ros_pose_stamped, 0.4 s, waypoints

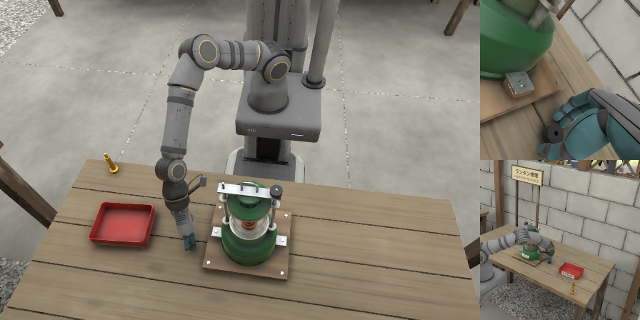R 569 -167 19, 0 0 -100, 94 35 0, 36, tips 13 15 104, 18 63 105, 3 63 106. Base. Camera 907 44 868, -59 -11 -80, -15 99 -2
pose: {position: {x: 0.5688, y: -0.1668, z: 0.0193}, orientation: {x: 0.571, y: 0.821, z: -0.002, w: 0.000}}
gripper: {position: 0.0357}
thumb: {thumb_x: 0.0131, thumb_y: 0.0149, thumb_z: 0.1043}
index: {index_x: 0.0176, index_y: 0.0630, index_z: 0.1048}
middle: {middle_x: 0.0028, middle_y: 0.0634, middle_z: 0.1055}
base: {forward: 0.0000, left: 0.0000, turn_left: 0.000}

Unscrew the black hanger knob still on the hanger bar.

pose: {position: {x: 0.5698, y: -0.1537, z: 0.1793}, orientation: {x: 0.610, y: 0.793, z: -0.001, w: 0.001}}
gripper: {position: 0.0351}
thumb: {thumb_x: 0.0132, thumb_y: 0.0146, thumb_z: 0.1043}
index: {index_x: 0.0176, index_y: 0.0627, index_z: 0.1048}
middle: {middle_x: 0.0029, middle_y: 0.0635, middle_z: 0.1055}
base: {forward: -0.0001, left: 0.0000, turn_left: 0.000}
